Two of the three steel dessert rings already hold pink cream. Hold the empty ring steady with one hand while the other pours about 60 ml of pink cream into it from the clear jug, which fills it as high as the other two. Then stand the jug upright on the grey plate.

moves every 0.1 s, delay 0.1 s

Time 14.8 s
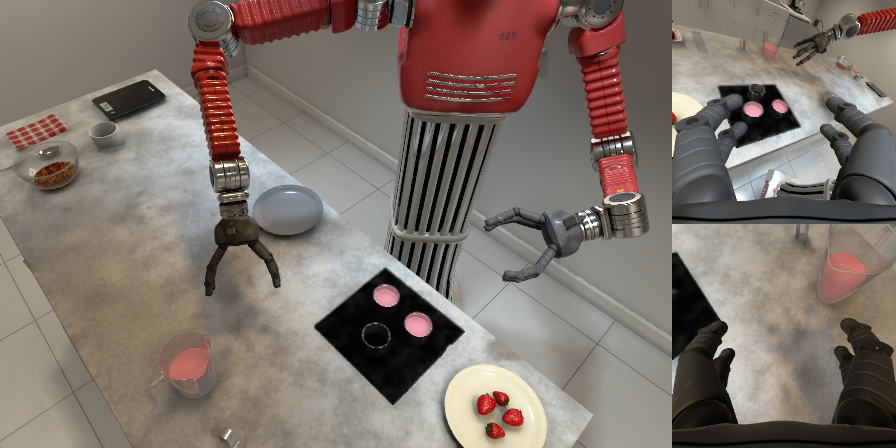C547 R449698394511578438402500483126t518429647i518571647m482571647r482429647e433609499 L581672397407536490477464590093t518555647i518445647m482445647r482555647e672672474

R492502499493495499500 L483507497499496493500
R493502499492497498500 L484506497499496493500
R492501498492498498500 L485506497499496493500
R492502496492501498500 L484507497499496493500e487502495
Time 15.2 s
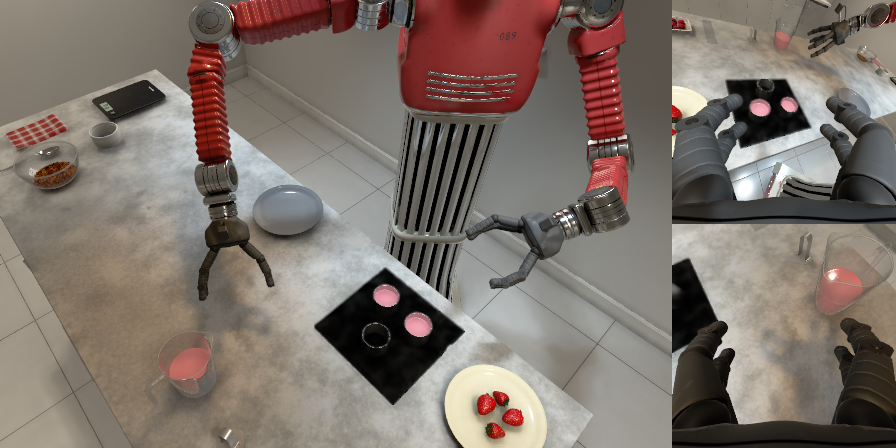C547 R446699393517571431403500476126t518429647i518571647m482571647r482429647e433609500 L574676394412545484467469589093t518555647i518445647m482445647r482555647e668672471

R493503495491504498500 L482508497499496492500
R493503495491506499500 L480509496499495492500
R493504494491509499500 L477510495499494491500
R494505491490513499500 L473513494499493488500
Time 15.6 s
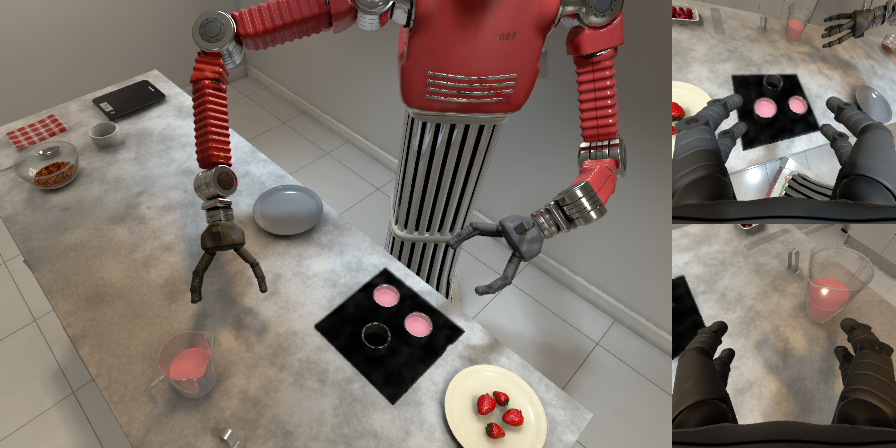C547 R442701390514561422402500482126t518429647i518571647m482571647r482429647e433615502 L566681392419555478458474587093t518555647i518445647m482445647r482555647e663672468

R494508488489515499500 L469516493499493486500
R496508485490516499500 L468517493499492486500e465499489
R497508485491517500500 L468517493498492486500e462498491
R499507486491517501500 L468518493498492486500e460496490
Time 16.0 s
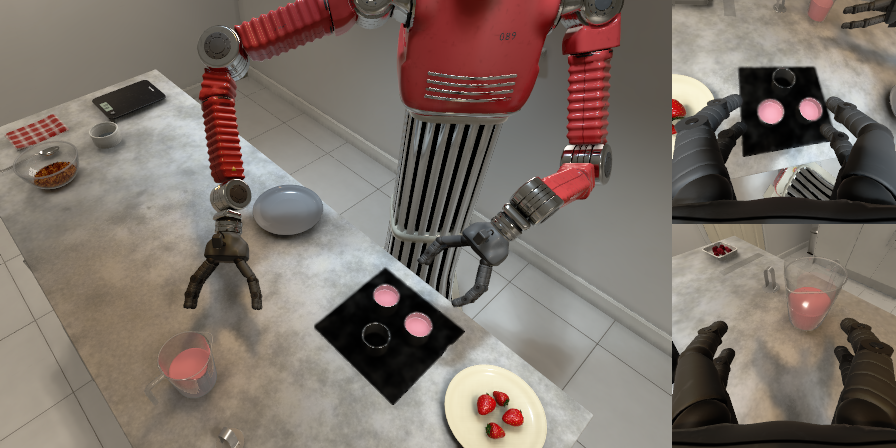C547 R439704384496549413400500505126t518429647i518571647m482571647r482429647e436622500 L554688389434569469445484582093t518555647i518445647m482445647r482555647e650671463

R500508486492517502500 L467520492498493487500e459493490
R500509486493517502500 L465523491499494489500e462489488
R500507485493517503500 L466524491499495491500e471483482
R500508485493517503500 L471524491499496494500e479480480
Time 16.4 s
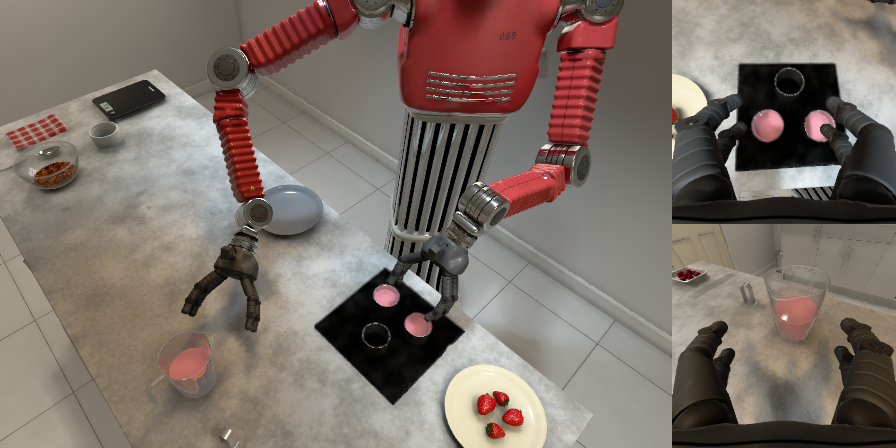C547 R438708378473539412404500529126t518429647i518571647m482571647r482429647e440630492 L539698385451578462436497576093t518555647i518445647m482445647r482555647e633668458

R500507487494516502500 L477523491e484481483
R500506490495514502500 L481521493e486484487
R498505492496512502500 L487518495e489488490
R498504493497510502500 L491515496e491491493
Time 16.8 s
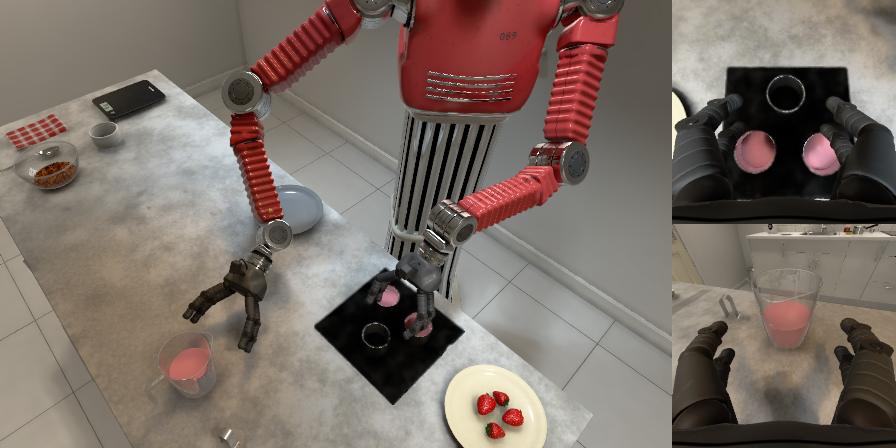C547 R438711372453530417413500550126t518429647i518571647m482571647r482429647e448640484 L530709381455580460434500575093t518555647i518445647m482445647r482555647e625660451

R499502495498507502500 L495510497
R500500498
L499499501
hold
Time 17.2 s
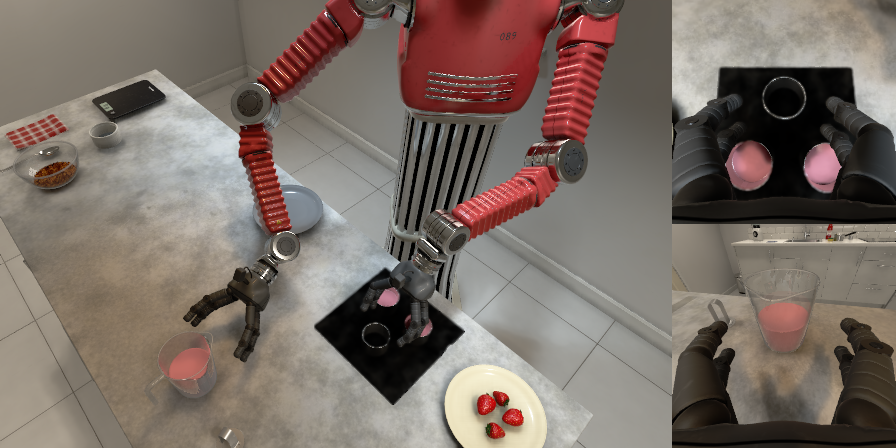C547 R437712370445527421418500557126t518429647i518571647m482571647r482429647e454644480 L528713379455580460434500575093t518555647i518445647m482445647r482555647e622658449

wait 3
L500498501
hold
hold
R497500496t500502500i500498500m500499500r500501500 L498502499t500499500i500501500m500501500r500499500
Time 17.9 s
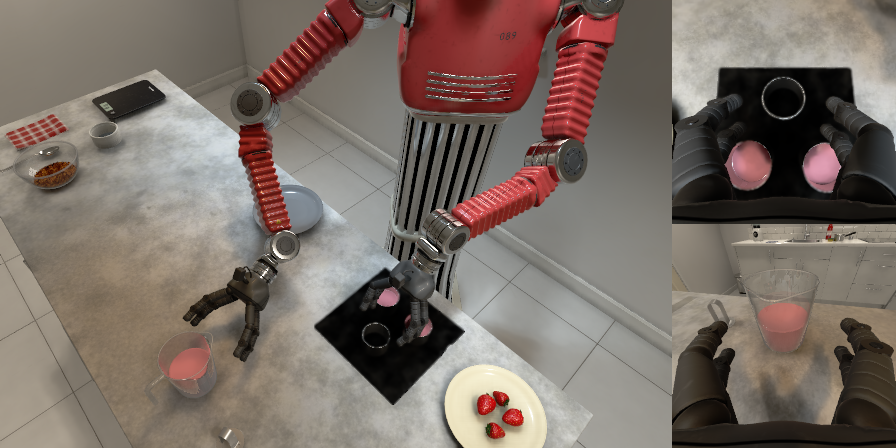C547 R437712371446527421417500557126t518429647i518571647m482571647r482429647e454644480 L528712380455580460434500575093t518555647i518445647m482445647r482555647e622658449

R494501491t500506500i500495500m500495500r500505500 L496507496t500495500i500504500m500504500r500496500e493494496
R492503487i500495500 L493511494e489490494
R490504484i500495500m500496500r500505500 L492513493i500504500m500504500r500496500e485490496
R487505481t500502500i500495500m500496500r500504500 L492512494t500498500i500504500m500504500r500496500e483491499
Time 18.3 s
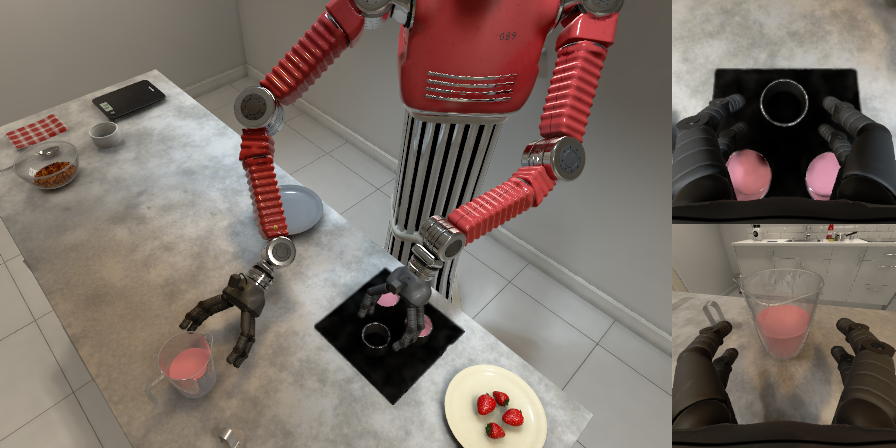C547 R434714366446527421417499556116t518435647i518566647m482566647r482433647e456645477 L526716377455580460434500575086t518550647i518449647m482449647r482551647e619655448

R486505480t500502500i500495500m500496500r500505500 L494511495i500504500m500504500r500496500e484492499
R489505483t500502500i500495500m500496500r500504500 L495508496t500498500i500505500m500505500r500495500e486492499
R491503486t500503500i500495500m500496500r500504500 L496506497t500497500i500505500m500505500r500495500e488493499
R493502490t500503500i500495500m500496500r500504500 L498502498t500497500i500505500m500505500r500495500e493496499
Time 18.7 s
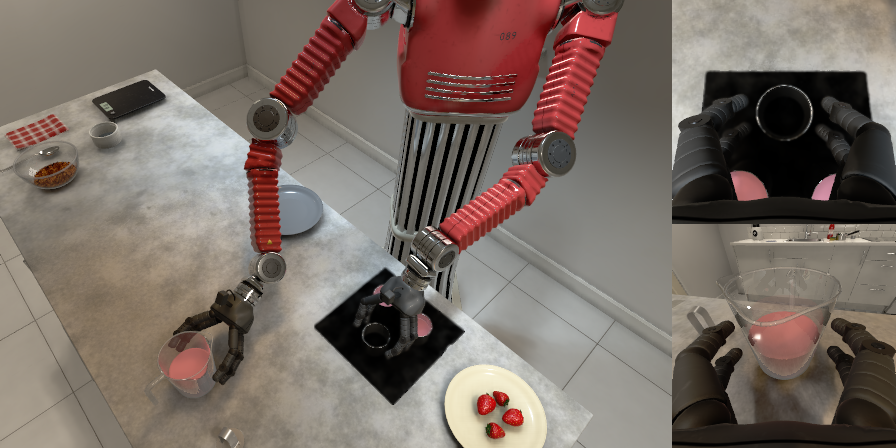C547 R429716358446527421417500556107t518437647i518560647m482562647r482439647e464648470 L523721375455580460434500575079t518549647i518453647m482453647r482547647e613652447

R495501494t500503500i500495500m500496500r500504500 Lt500497500i500505500m500505500r500495500
R498500497t500503500i500495500m500496500r500504500 L500498501t500497500i500505500m500505500r500495500
Rt500503500i500495500m500496500r500504500 Lt500497500i500505500m500505500r500495500
R500498501t500503500i500495500m500496500r500504500 Lt500496500i500505500m500505500r500495500
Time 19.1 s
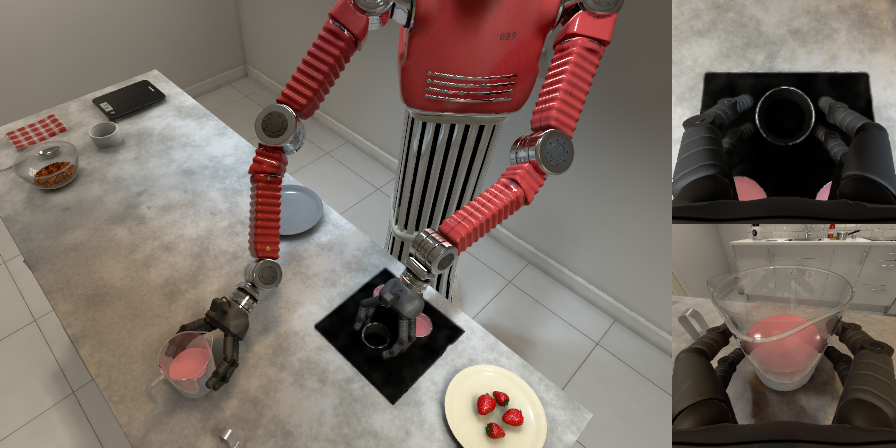C547 R427717355446527421417500556097t518441647i518554647m482557647r482443647e468649466 L523722374455580460434500575070t518545647i518459647m482459647r482541647e611651447

Rt500504500i500499500m500496500r500505500 Lt500495500i500505500m500505500r500495500
Rt500504500i500501500m500495500r500505500 Lt500495500i500505500m500505500r500495500
Rt500504500i500501500m500495500r500505500 Lt500495500i500505500m500505500r500495500
Rt500503500m500495500r500505500 Lt500495500i500505500m500505500r500495500
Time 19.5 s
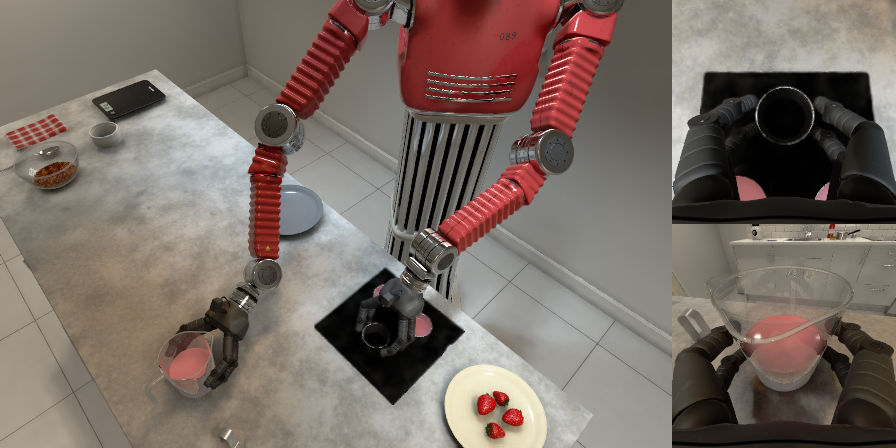C547 R427717355446527421417500556093t518446647i518554647m482552647r482449647e468649466 L523722375455580460434500575059t518539647i518465647m482465647r482536647e611651447

Rt500503500m500495500r500505500 Lt500495500i500505500m500505500r500495500
Rt500501500m500501500r500499500 L500500501500500499500t500495500i500501500m500501500r500500499
Rt500502500i500493501m500495500r500505500 L500501501501500498500t500495500
Rt500506500i500487501m500488500r500511500 Lt500497499i500505499m500505499r500494499
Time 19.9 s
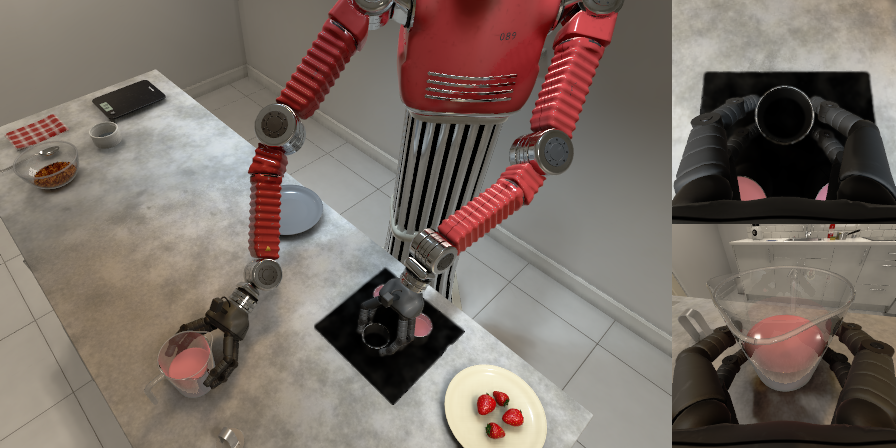C547 R427717355446527421417500556091t518447647i518555646m482551647r482450647e468649466 L523722375455580460434500575052t518534647i518467647m482467647r482534647e611651447

Rt500509500i500483500m500483499r500516499 Lt500494499i500512498m500511498r500489499
Rt500509500i500485500m500485500 Lt500491498i500517496m500517496r500484497
Rr500515500 L500500501
Lt500490498r500484497
hold
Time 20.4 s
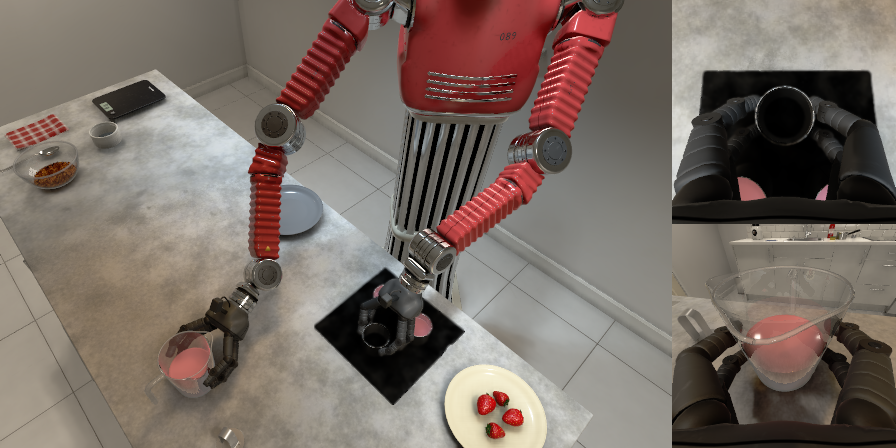C547 R427717355446527421417500556088t518448647i518552647m482549647r482451646e468649466 L523722374456581461434500575048t519533646i518468647m482469646r482533646e610650447

R501497500t500511500i500483500m500483499r500518499
R503491500t500516500i500476499m500476498r500525498
R505484500t500517500i500475499m500475498r500526498
R509479500500499500500
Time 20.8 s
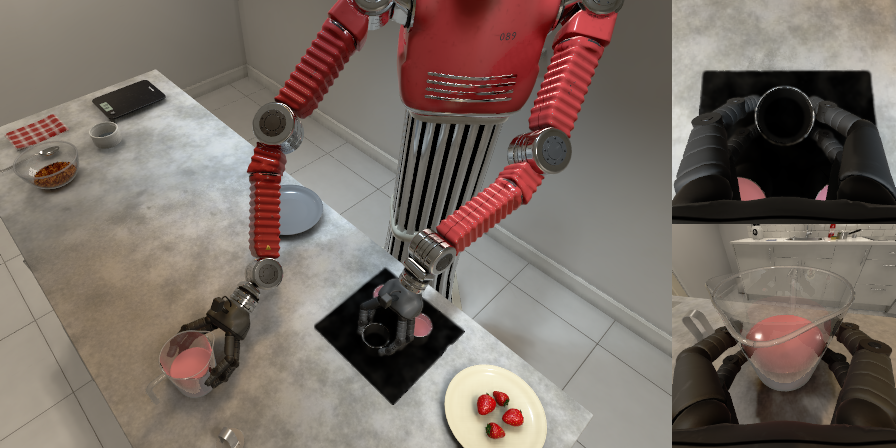C547 R428716355446528421417500556087t518449647i518552647m482549647r482452647e467649466 L523722374456581461434500575048t519533646i518468647m482469646r482533646e609650447

R517478499500497500500i500474498
R524479499499493500500
R528482499499488500500
R526487499500485500500
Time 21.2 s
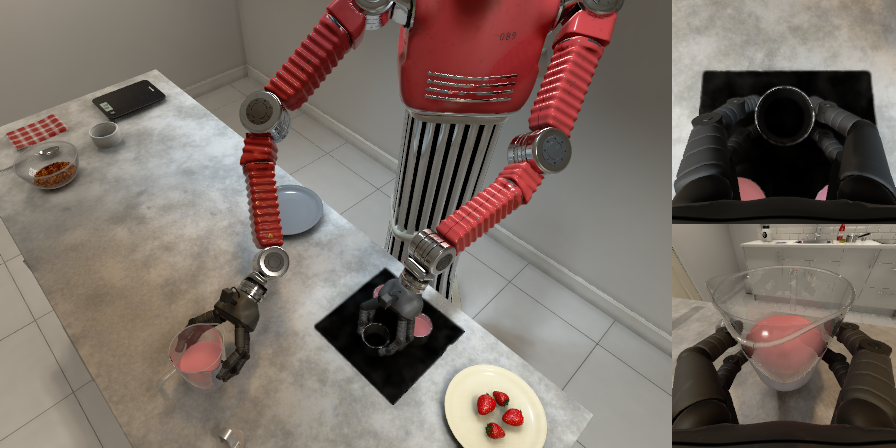C547 R436708354452528417414500550087t518449647i518552647m482549647r482452647e460644470 L523722374456581461434500575048t519533646i518468647m482469646r482533646e609650447

R524489499500483500500
R523491499499482500500
R521493500499481500500
R520494500500481501500
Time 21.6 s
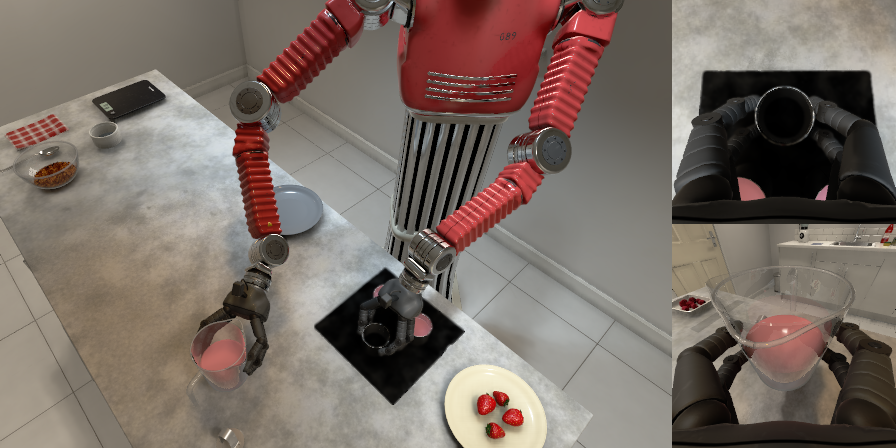C547 R447704353474527407404500527087t518449647i518552647m482549647r482452647e454641474 L523722374456581461434500575048t519533646i518468647m482469646r482533646e609650447

R519494500501482502500
R519495500501482503500
R518495500500482504500e498496500
R518496500500483505500e498492495
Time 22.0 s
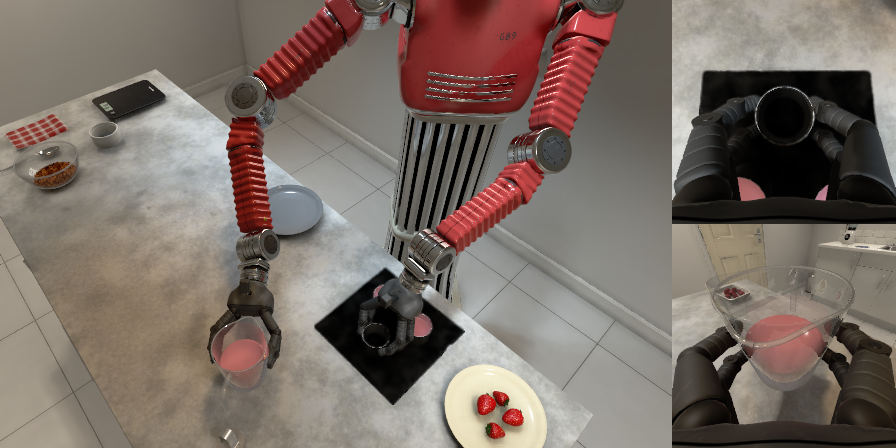C547 R456703353499528404400496500087t518449647i518552647m482549647r482452647e452639477 L523722374456581461434500575048t519533646i518468647m482469646r482533646e609650447

R518495499500483506500
R518496500500483507500
R517496499500483508500
R518497500499483508500
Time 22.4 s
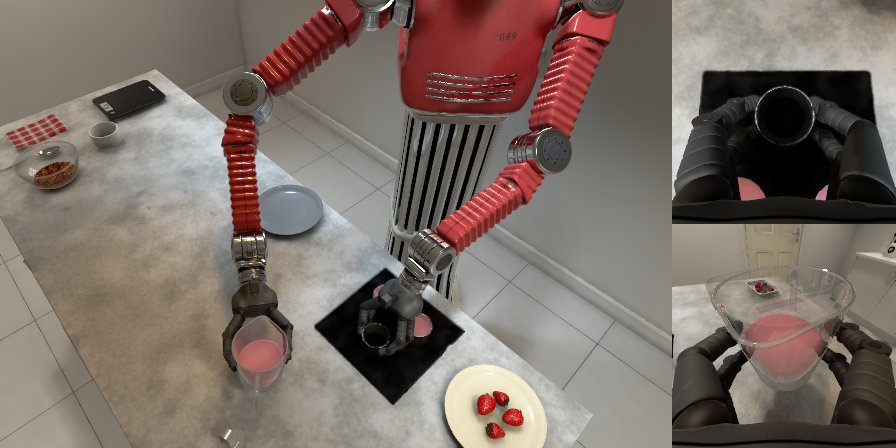C547 R464702353520529406404487476087t518449647i518552647m482549647r482452647e451635474 L523722375456581461434500575048t519532646i518468647m482469646r482533646e609650447

R518497499498484508500
R519497499498483508500
R519497499498483508500
R518497500497484508500
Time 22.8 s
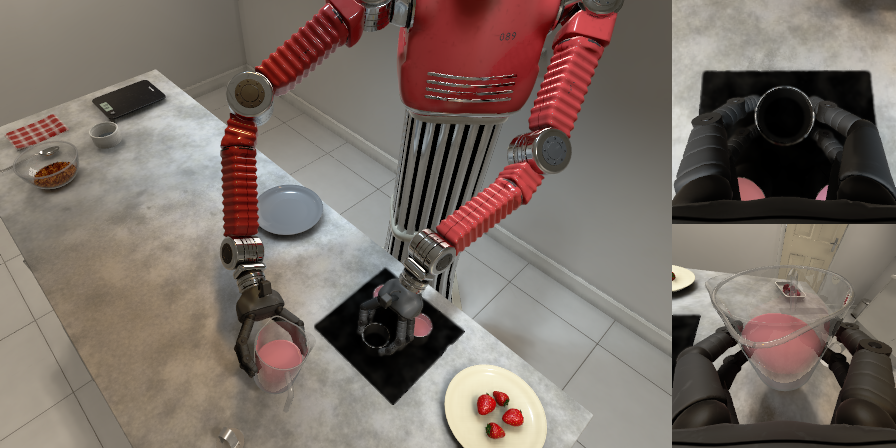C547 R472702352539531413415475453087t518449647i518552647m482549647r482452647e454630467 L523722375456581461434500575048t519532646i518468647m482469646r482533646e609650447

R518498500497484507500
R518498499496484507500
R519498498495483507500
R520499500495484507500
